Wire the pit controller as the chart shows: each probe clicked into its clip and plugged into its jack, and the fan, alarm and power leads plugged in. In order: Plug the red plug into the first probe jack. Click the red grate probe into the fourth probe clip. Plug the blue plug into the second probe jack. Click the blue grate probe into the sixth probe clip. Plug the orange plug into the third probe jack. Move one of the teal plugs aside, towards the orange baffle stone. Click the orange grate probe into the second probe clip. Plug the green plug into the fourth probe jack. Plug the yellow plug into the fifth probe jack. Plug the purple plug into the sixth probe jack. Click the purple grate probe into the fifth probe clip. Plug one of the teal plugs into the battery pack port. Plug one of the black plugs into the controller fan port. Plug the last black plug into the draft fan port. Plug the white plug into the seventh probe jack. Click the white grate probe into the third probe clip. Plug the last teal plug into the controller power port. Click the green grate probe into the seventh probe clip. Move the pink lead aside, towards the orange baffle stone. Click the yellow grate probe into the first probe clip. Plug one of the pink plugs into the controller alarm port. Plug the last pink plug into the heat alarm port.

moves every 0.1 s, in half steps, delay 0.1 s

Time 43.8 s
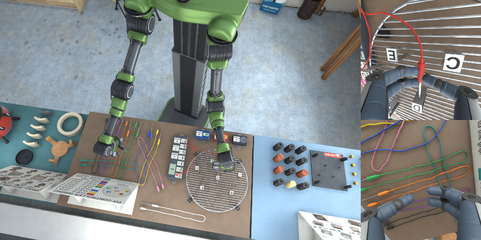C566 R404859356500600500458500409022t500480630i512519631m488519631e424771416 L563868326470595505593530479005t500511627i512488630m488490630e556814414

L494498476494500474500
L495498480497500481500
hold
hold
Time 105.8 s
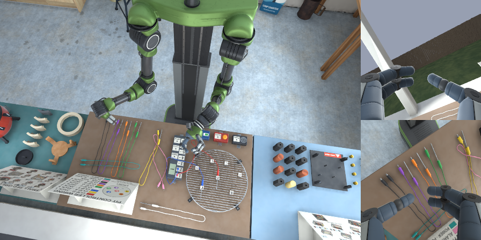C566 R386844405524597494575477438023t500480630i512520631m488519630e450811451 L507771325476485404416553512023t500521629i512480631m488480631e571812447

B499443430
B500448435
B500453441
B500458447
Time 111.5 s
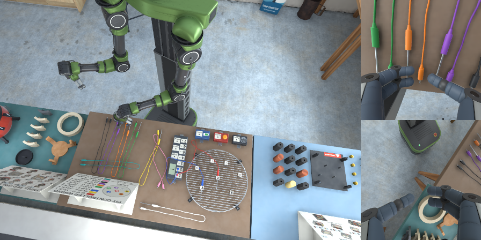C566 R331844469520597486548477415023t500480630i512520631m488519630e405811493 L404879411507600499402507518023t500521629i512480631m488480631e499811435

L504532501
L504526501
L504520501
L504514501
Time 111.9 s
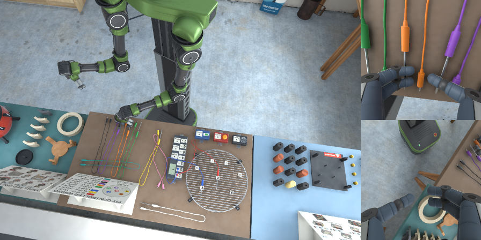C566 R331844469520597486548477415023t500480630i512520631m488519630e405811493 L405885411507600499402507518023t500520629i512480631m488480631e499811435

hold
Lt500501502
Lt500502503
hold
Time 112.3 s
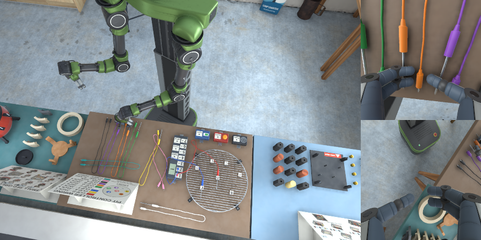C566 R331844469520597486548477415023t500480630i512520631m488519630e405811493 L404886411506600499402506518021t500519628i512481630m488480631e498811435

hold
Lt500503503
Lt500504504
L508510500t500498502i500505500m500505500
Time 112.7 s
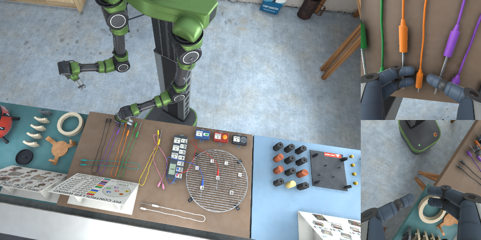C566 R331844469520597486548477415023t500480630i512520631m488519630e405811493 L404886411506600499402506518021t500518628i512481630m488480631e498811435

L508512500t500497502
L510514501i500505500m500505500
L510514501t500497501i500505500m500505500
Lt500497502i500505500m500505500
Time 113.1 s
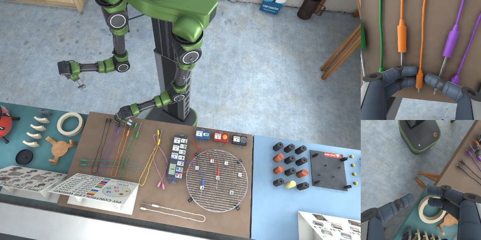C566 R331844469520597486548477415023t500480630i512520631m488519630e405811493 L404886411506600499402506518013t500515628i512485630m488485631e498811435

Li500505500m500505500
Lt500498502i500505500m500505500
Lt500502502i500501500m500501500
Lt500497499i500503498m500504498
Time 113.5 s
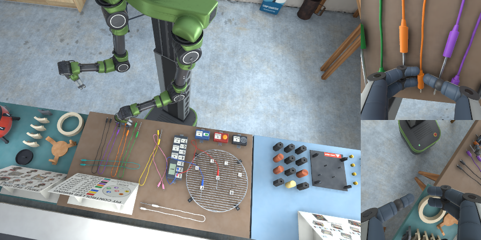C566 R331844469520597486548477415023t500480630i512520631m488519630e405811493 L404886411506600499402506518006t500513628i512490631m488489631e498811435

Lt500492496i500507496m500508495
Lt500488493i500510494m500511493
Lt500489494m500510494
hold
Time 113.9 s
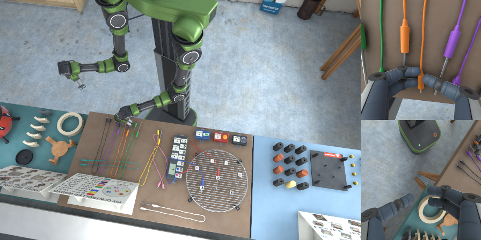C566 R331844469520597486548477415023t500480630i512520631m488519630e405811493 L404886411507600498402507518004t500511626i512491629m488490630e498811435

hold
L508484502
L506458500498504500500
L513436489479528501500
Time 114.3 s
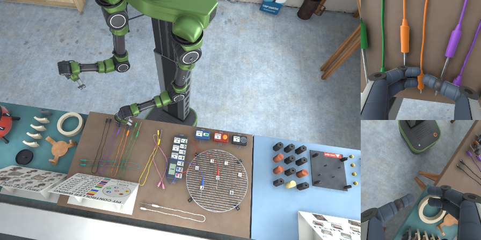C566 R331844469520597486548477415023t500480630i512520631m488519630e405811493 L405885411508600498402508518003t500511626i512491629m488490630e498811435

L524430477458556502500
L541442463439580497500
L550454451428594492500
L555464440424600483500
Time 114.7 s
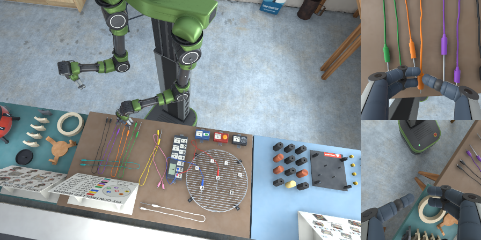C566 R331844469520597486548477415023t500480630i512520631m488519630e405811493 L409875406503596474412515544003t500511626i512491630m488490630e504812437

L559470432422602476500
L560472429422602466500
L560474427424600458500
L560476427426598450500
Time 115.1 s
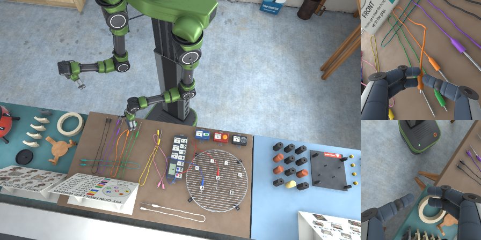C566 R331844469520597486548477415023t500480630i512520631m488519630e405811493 L417870394490577437451551571003t500511626i512491630m488490630e514812440

L564480430431596441500
L564484434434594434500
L568488437441592425500
L569494439445590418500
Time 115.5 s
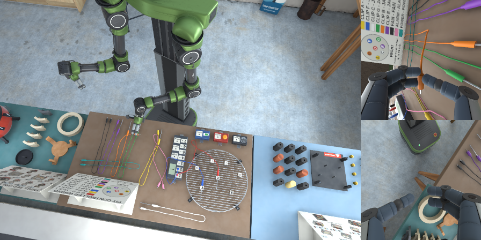C566 R331844469520597486548477415023t500480630i512520631m488519630e405811493 L427866383472556422509583555003t500511626i512491629m488490630e522812443

L571496442450586413500
L572498444456584406500
L574500445461580401500
L578500446467576396500
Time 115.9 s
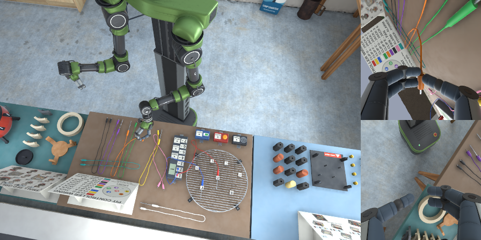C566 R331844469520597486548477415023t500480630i512520631m488519630e405811493 L438865373459552425567573514003t500510626i512491629m488490630e527811446

L580500446470572393500
L579498448477568389500
L579494448482566386500
L580490446487562383500
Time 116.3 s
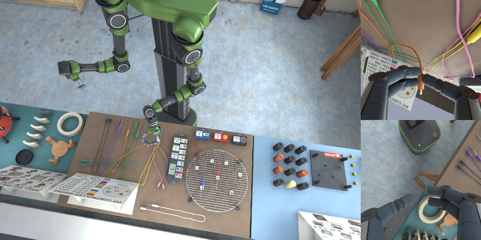C566 R331844469520597486548477415023t500480630i512520631m488519630e405811493 L450866365464565433593522471003t500510626i512491629m488490630e528810448

L582488445492558380500
L582484445496552377500
L584484445499548376500
L584482445506542373500
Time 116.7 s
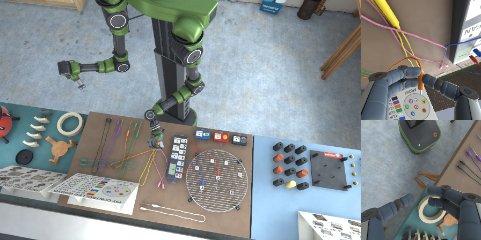C566 R331844469520597486548477415023t500480630i512520631m488519630e405811493 L464864356491578439573463443003t500510626i512491629m488490630e526811449

L586480448510538372500
L586478448514532372500
L585480452519528371500
L580482454525524372500
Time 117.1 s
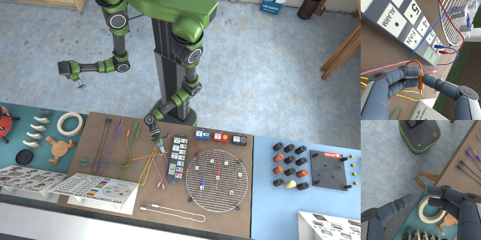C566 R331844469520597486548477415023t500480630i512520631m488519630e405811493 L478862348534574442520434428003t500510626i512491629m488490630e521811447

L577484458529520371500
L573488459533516372500
L568492462535514373500
L560498466538510378500
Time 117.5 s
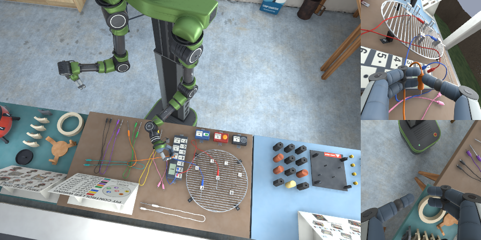C566 R331844469520597486548477415023t500480630i512520631m488519630e405811493 L492859341572544446468452418003t500510626i512491629m488490630e516812443

L553504472538508386500
L540506479534506408500
L528508487526504432500
L517504492516502461500
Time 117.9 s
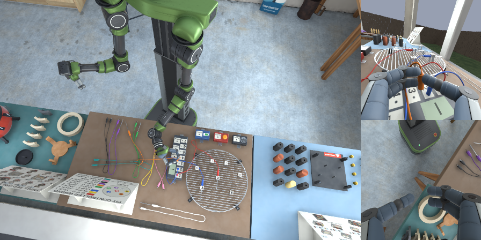C566 R331844469520597486548477415023t500480630i512520631m488519630e405811493 L500859336585507448448496414003t500510626i512491629m488490630e511812438

hold
hold
hold
hold
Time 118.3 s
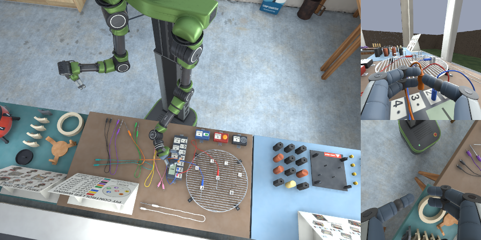C566 R331844469520597486548477415023t500480630i512520631m488519630e405811493 L501859336585499448448507415003t500510626i512491629m488490630e509812436

hold
L503508505498500500500
L504516507497500497500
L506524508495502495500
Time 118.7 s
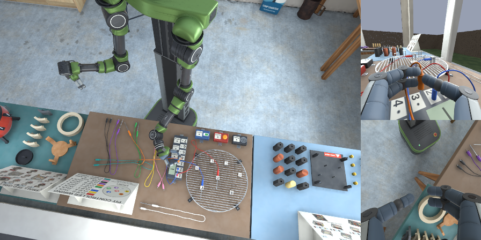C566 R331844469520597486548477415023t500480630i512520631m488519630e405811493 L501859336585499448448507415003t500510626i512491629m488490630e509812436

L506530508495502495500
L505532505
L503532503
L504526501
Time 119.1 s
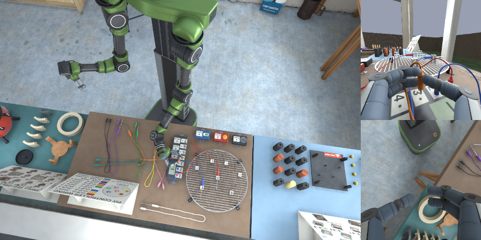C566 R331844469520597486548477415023t500480630i512520631m488519630e405811493 L502864337585495447448507415003t500510626i512491629m488490630e507812434

L502518499
L504510499
L506506500
L506504500
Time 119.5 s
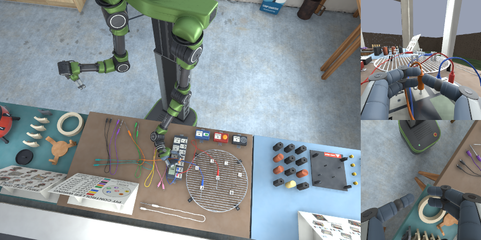C566 R331844469520597486548477415023t500480630i512520631m488519630e405811493 L502867337585495447448507415003t500510626i512491629m488490630e505811431

L504504499
L500504500
L498504501498500500500
hold
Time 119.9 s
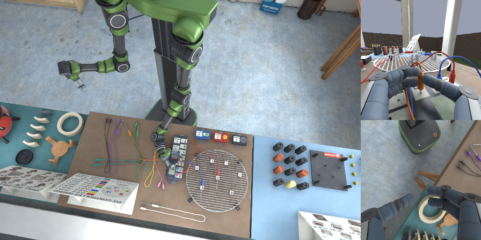C566 R331844469520597486548477415023t500480630i512520631m488519630e405811493 L503868336585495447448507415003t500510626i512491629m488490630e505811430

hold
L501502502
hold
hold
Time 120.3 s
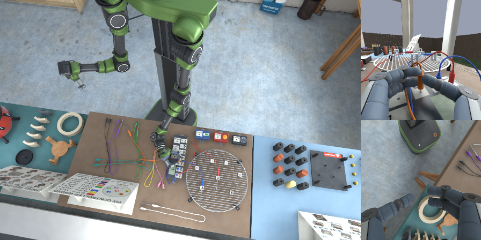C566 R331844469520597486548477415023t500480630i512520631m488519630e405811493 L502868337585494447448506415003t500510626i512491629m488489631e504811430

L501504502
L501506502
L501510502
L501512502
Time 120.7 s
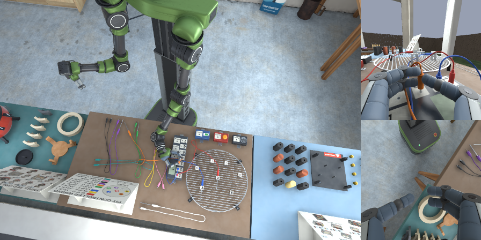C566 R331844469520597486548477415023t500480630i512520631m488519630e405811493 L502868337585494447448506415003t500510626i512491629m488489631e504811429

L503514503
L501514502
L503516503
L503518503
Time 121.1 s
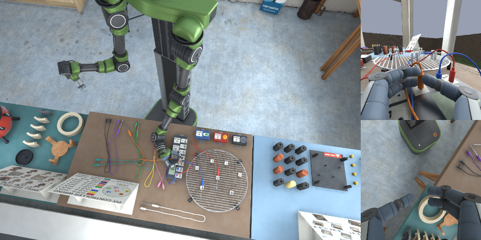C566 R331844469520597486548477415023t500480630i512520631m488519630e405811493 L502870337585494447448506415003t500510626i512491629m488489631e503811428

L505520503
L505520503
hold
hold
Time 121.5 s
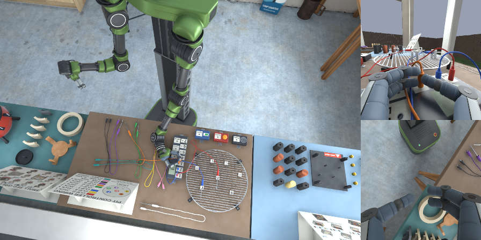C566 R331844470520597485548477415023t500480630i512520631m488519630e405811493 L502871337585494447447504415002t500509626i512491630m488490630e501810426

hold
R500500492 L500504494502500500500
hold
hold
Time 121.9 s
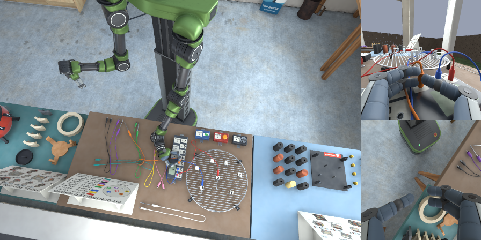C566 R332844470520597485548477415023t500480630i512520631m488519630e405811493 L502871337585494447447504415002t500509626i512491630m488490630e500810425

L500504494502500500500
hold
L500506492
hold
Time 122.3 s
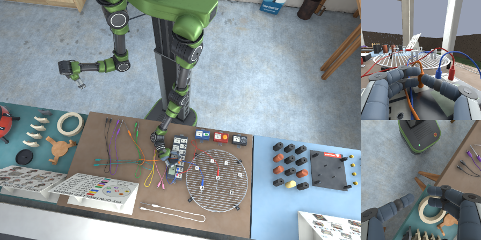C566 R332844470520597485548477415023t500480630i512520631m488519630e405811493 L502871337585494447447505415002t500509626i512491630m488490630e501811426

hold
hold
hold
hold
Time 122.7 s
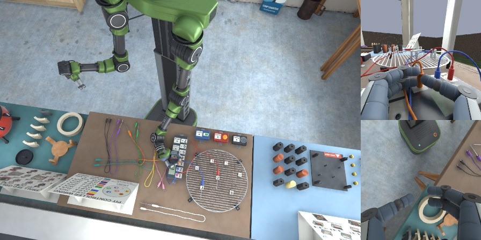C566 R331844469520597486548477415023t500480630i512520631m488519630e405811493 L502871336585495447447505415002t500508625i512491630m488488631e502811427

hold
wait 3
L502502499503500505500
L504498501506500508500
hold
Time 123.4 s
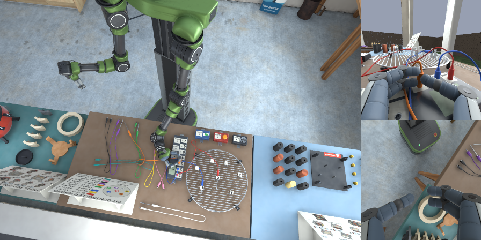C566 R331844469520597486548477415023t500480630i512520631m488519630e405811493 L502871336585496447447505415002t500508625i512491630m488488631e502811427

L504502501503500505500
L504504501
L504508501
L504510501
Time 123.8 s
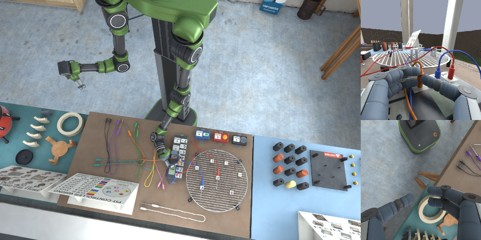C566 R331844469520597486548477415023t500480630i512520631m488519630e405811493 L502871336585499447447506415002t500508626i512491630m488489631e504811429

L503514503
L505516503
L505516503
hold
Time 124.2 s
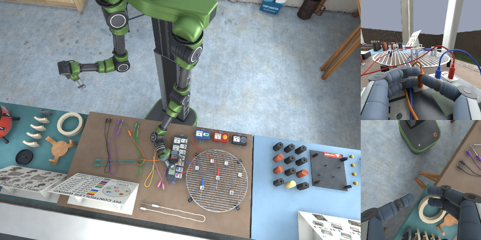C566 R331844469520597486548477415023t500480630i512520631m488519630e405811493 L502871336585499447447505415002t500509626i512491630m488489630e503811428

L506516501
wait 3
L502510499500500500500t500494497i500508495m500510495
L500504498498500500500t500501500i500501498m500503498
Lt500509503i500493500m500495500
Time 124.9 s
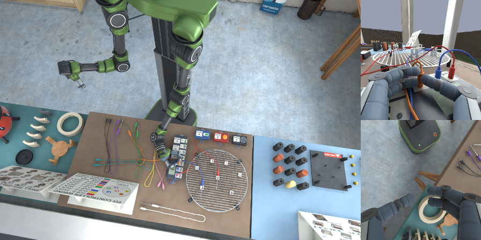C566 R331844469520597486548477415023t500480630i512520631m488519630e405811493 L502871337585499447447505415002t500509626i512491630m488489631e503811428

Lt500512504i500490501m500492500
Lt500512504i500490501m500492500
Lt500506502i500491501m500493500
Li500495500
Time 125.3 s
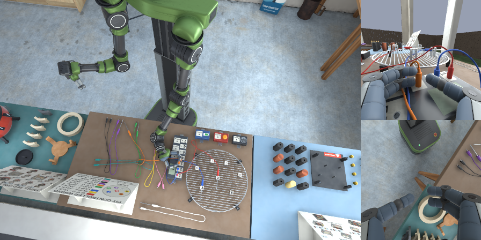C566 R331844469520597486548477415023t500480630i512520631m488519630e405811493 L501872336585498447447505415019t500519629i512483630m488483631e502811428

Li500499500
Lt500499500i500501500
Li500502500m500497500
L496500507
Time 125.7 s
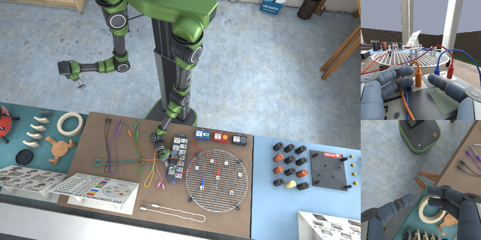C566 R331844469520597486548477415023t500480630i512520631m488519630e405811493 L501872336585498447447505415024t500521630i512480631m488480630e502811428

L474496520m500498500
L454478534500500502500
L441440538499500504500m500500501
L423420534497500518500m500501501
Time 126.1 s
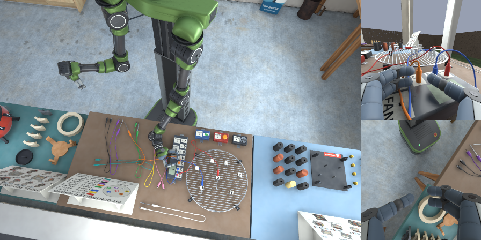C566 R331844469520597486548477415023t500480630i512520631m488519630e405811493 L498871338585499447447505415024t500520630i512481631m488478630e502811429

L394438526497500545500m500502500
L365474519498500572500
L345504516502496587500m500502500
L337518514505492594500
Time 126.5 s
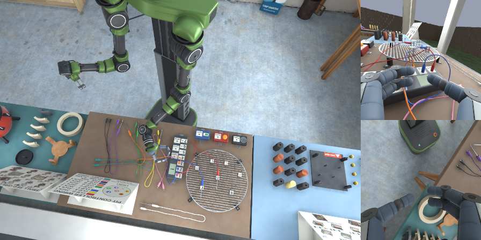C566 R331844469520597486548477415023t500480630i512520631m488519630e405811493 L482862342583514447447493415023t500520630i512481631m488479631e504811433

L337522514509488593500m500501500
L354520514512486584500
L385516512510486565500
L423510509509490546500
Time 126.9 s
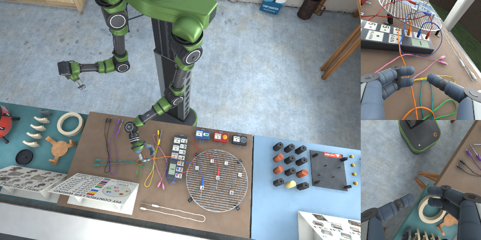C566 R331844469520597486548477415023t500480630i512520631m488519630e405811493 L454866344566559453464470412022t500520630i512481631m488481631e494810429

L459506506
hold
L496500501501498504500
hold
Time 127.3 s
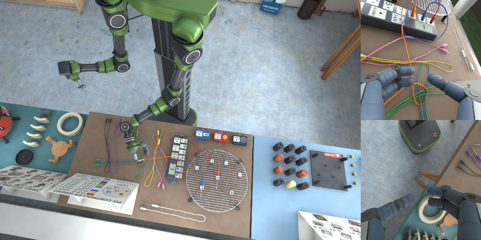C566 R331844469520597486548477415023t500480630i512520631m488519630e405811493 L446868345558569457471468410022t500520630i512481631m488481631e490809427

hold
hold
B505503492
B515509477
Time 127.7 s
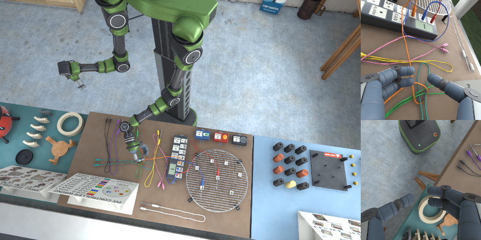C566 R331844469520597486548477415023t500480630i512520631m488519630e405811493 L445868345558569457472468410022t500520630i512481631m488481631e490808427

B528516459
B537520447
B541522441
L500504494 B540522442
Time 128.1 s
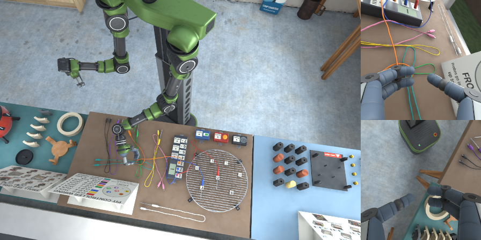C566 R330843474518597483539477411023t500480630i512520631m488519630e405811489 L430867339553569451462468413022t500520630i512481631m488481631e482808413

B535519449
B524513464
B511506482
hold
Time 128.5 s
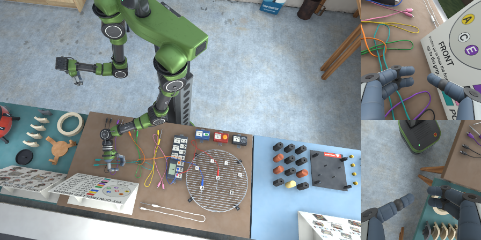C566 R327844477516597481524478406023t500480630i512520631m488519630e405811482 L405869328545570444449469420022t500520630i512481631m488481631e470808397

hold
hold
hold
hold
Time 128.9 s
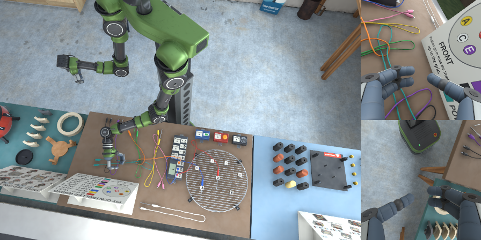C566 R328844480516597480524477406023t500480630i512520631m488519630e405811483 L406867330545569443449468420022t500520630i512481631m488481631e470809396

hold
hold
hold
hold
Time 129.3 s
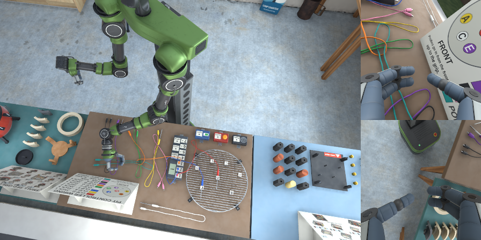C566 R327844478516597481524478406023t500480630i512520631m488519630e405811482 L405868329545569444449468420022t500520630i512481631m488481631e469808396

hold
hold
hold
L482502508506496510500
